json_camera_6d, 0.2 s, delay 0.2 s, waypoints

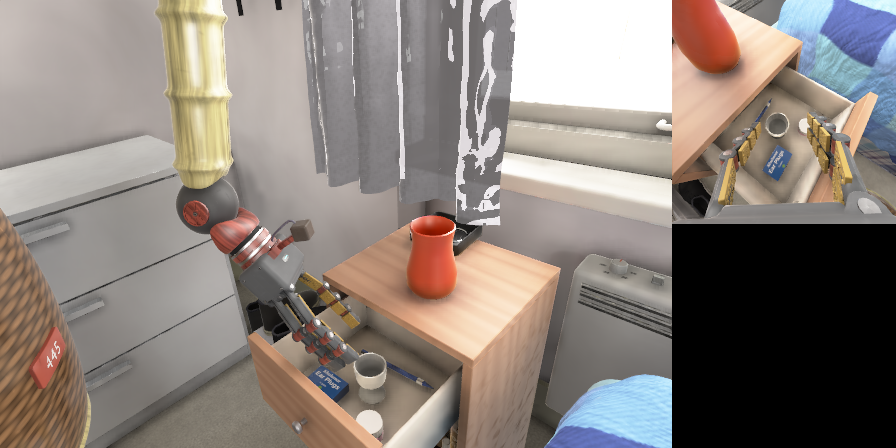R 12 169 598, 68 71 19, -19 42 -89, 75. Camera 1011, -9 -88 -46
{"arm": {"position": [0.012, 0.169, 0.598], "rotation": [0.706, -0.572, -0.417, -0.187, 0.418, -0.889], "gripper": 0.075}}

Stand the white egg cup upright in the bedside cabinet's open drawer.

{"arm": {"position": [-0.007, 0.101, 0.576], "rotation": [0.687, -0.557, -0.467, -0.227, 0.446, -0.866], "gripper": 0.075}}
